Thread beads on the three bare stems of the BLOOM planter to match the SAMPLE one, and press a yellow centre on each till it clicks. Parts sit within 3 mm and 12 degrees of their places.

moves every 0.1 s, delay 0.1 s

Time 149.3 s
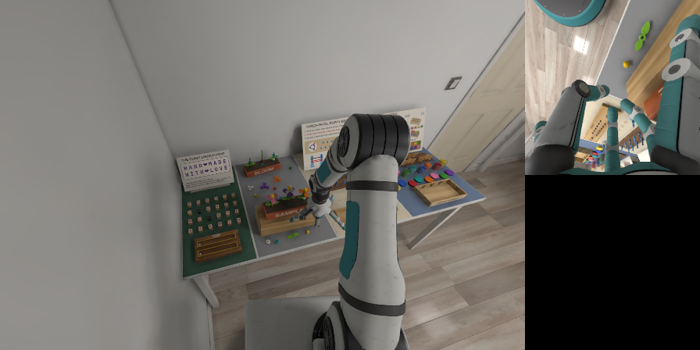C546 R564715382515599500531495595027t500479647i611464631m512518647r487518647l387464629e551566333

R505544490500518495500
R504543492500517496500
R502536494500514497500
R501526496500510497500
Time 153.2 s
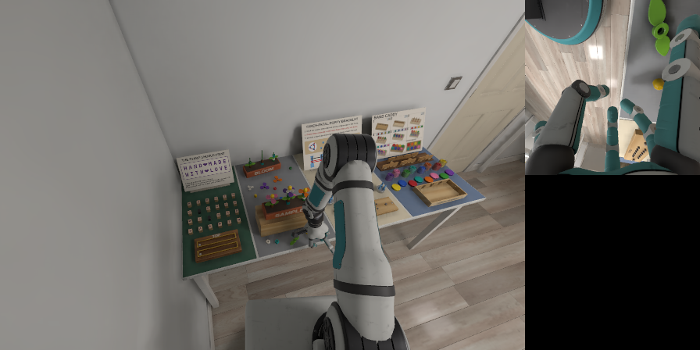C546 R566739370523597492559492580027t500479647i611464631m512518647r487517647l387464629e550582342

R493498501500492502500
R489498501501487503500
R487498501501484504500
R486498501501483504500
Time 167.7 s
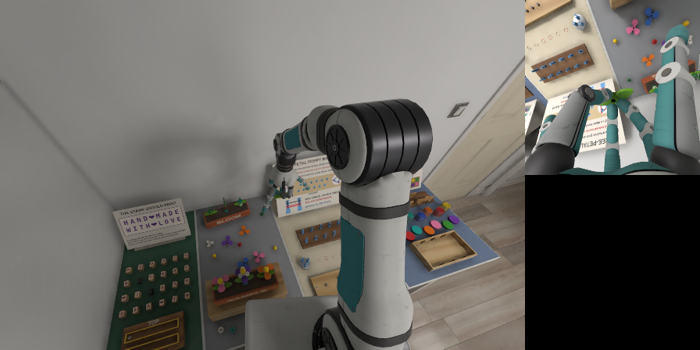C546 R520669386500600500448500585012t500486646i603466637m509512647r491512646l399467638e537544306

hold
hold
hold
hold
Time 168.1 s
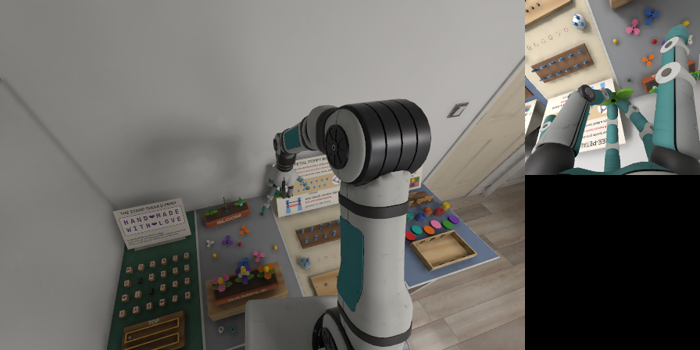C546 R521669386500600500448500585012t500486646i603466637m509512647r491512646l399467638e537544307

R491503503
R480508508500501500500
R469514513500502500500
R462517517500503500500
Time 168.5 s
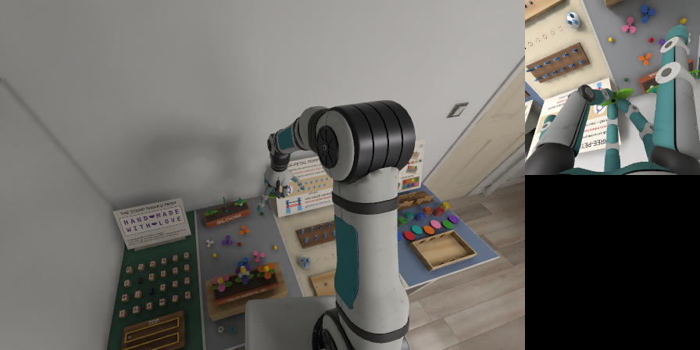C546 R512673390500600500449500586012t500486646i603466637m509512647r491512646l399467638e533548312

R459519518500503500500
R458519518501503501500
R458519518501503501500m497495497r501500500l500501501
R458518518501503501500m496494497l502501502
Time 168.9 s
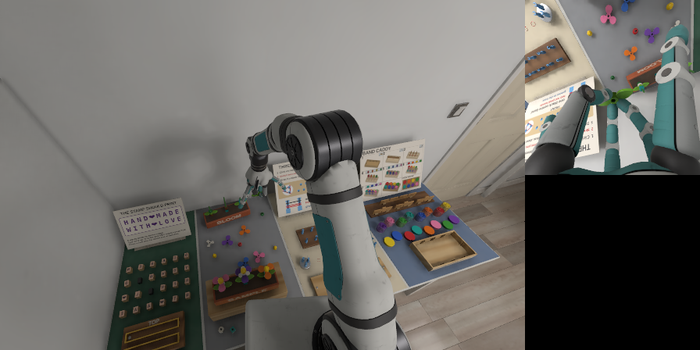C546 R493682398501600500453501588012t500486646i603466637m509512647r491512646l399467638e523559322

R458519518501503501500i502500499
R458520518i501500499m497495497r502497498l503501502
R459520518500502501500
R459520518500503501500m498494497r500498499
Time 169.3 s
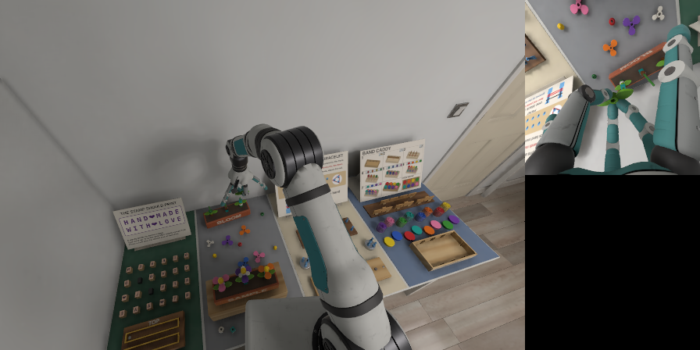C546 R474691407500600499457501590011t500486646i604466637m508512647r493511646l401468640e513573330

R460522518501503501500i498501502l501500501
R462522517501503501500
R472520512
R483517507501501500500i501499499r500499500
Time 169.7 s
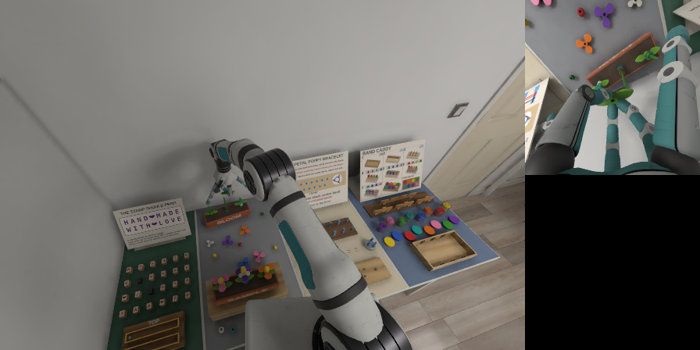C546 R458701414500600499460501592011t500486646i602467638m508512647r492511646l402468641e505592335

R493509503501501500500t500504498m498495497l500500499
R499502500i503499498l499500499
Rl498499498
Ri503499497l497499498
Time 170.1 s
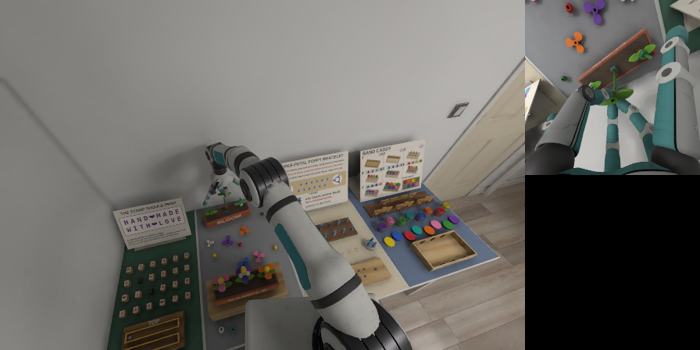C546 R456704415500600500461500592011t500486646i604466637m508512647r492511646l401468640e503596336

R501498499500500501500r499500500
Ri500500499
Ri497501502m499495498
hold
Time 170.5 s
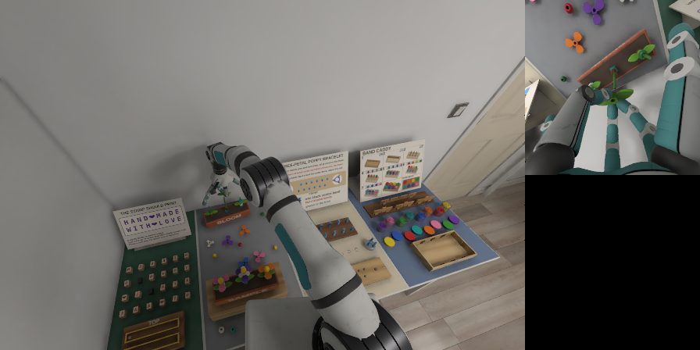C546 R456704415500600500461500592012t500486646i605466636m508512647r492511646l400467639e503596336

hold
hold
hold
Rm498495497r501500500l499500499
hold
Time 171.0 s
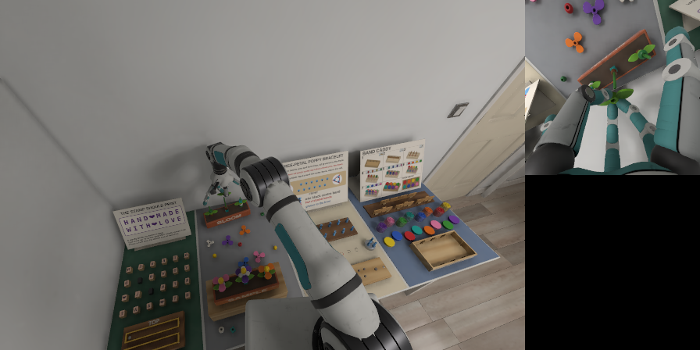C546 R456704415500600500461500592012t500486646i602467638m508512647r492511646l399467639e503596336

hold
R500501497
R499503495
R499505496
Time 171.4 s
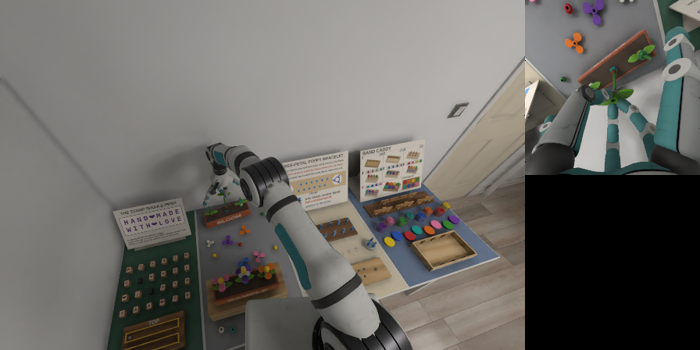C546 R455704414500600500461500592012t500486646i602467638m508512647r492512646l399467638e503596336

R500506498
R501508499
R501508499
R501510498
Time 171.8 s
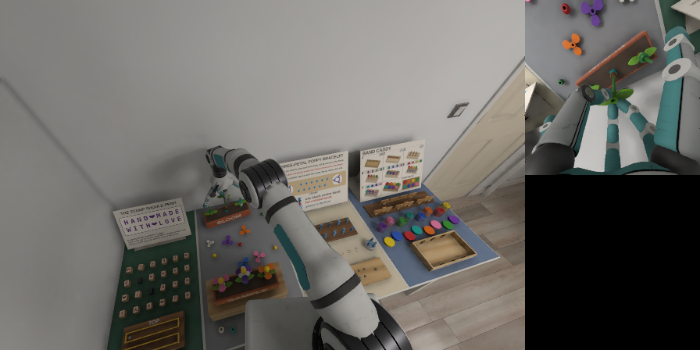C546 R455708414500600500461500592012t500486646i602467638m508512646r492512646l399467638e502599336

R500512497r501498499
R500519497m498496498r499498499
R501525498
R501527499
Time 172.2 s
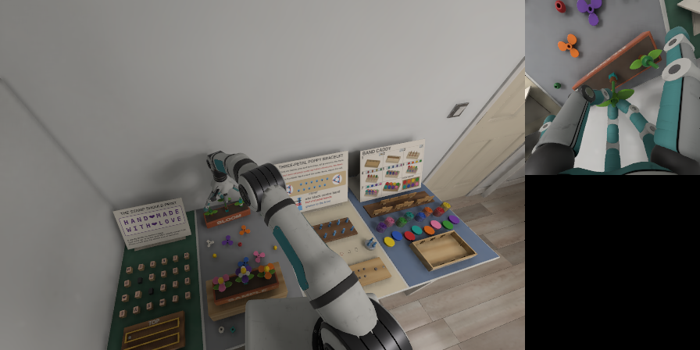C546 R455717413500600500461500592012t500486646i602467638m508512646r492511646l399467638e502604337

R501525499i499500501m499495498r500498500l501500501
R501519499i498501501
R501512499
hold
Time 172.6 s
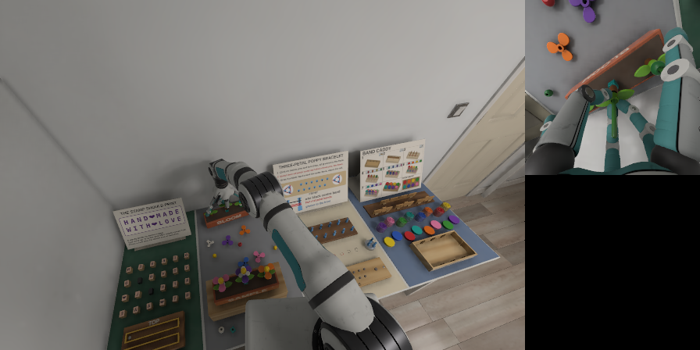C546 R455726413500600500461500592012t500486646i600468639m508512646r492511646l399467638e501612338

hold
R501499498
hold
R501499499t500503498m500496498r501499499
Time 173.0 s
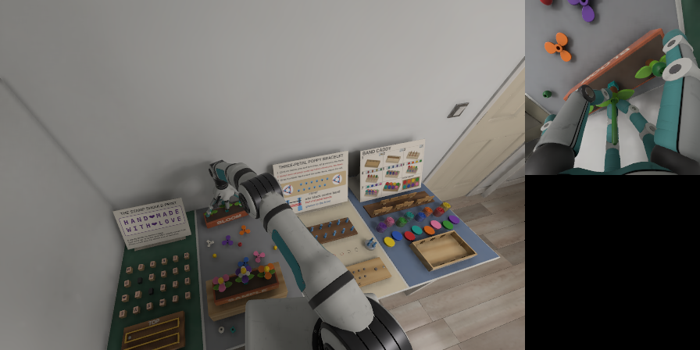C546 R455726413500600500461500592012t500486646i600468639m507512646r492511646l400467639e501612338

R501500499t500501500m500499500r500499500
Rt500499500m500501500r499500500
Rm501501500r499501500
R501498499r499501500
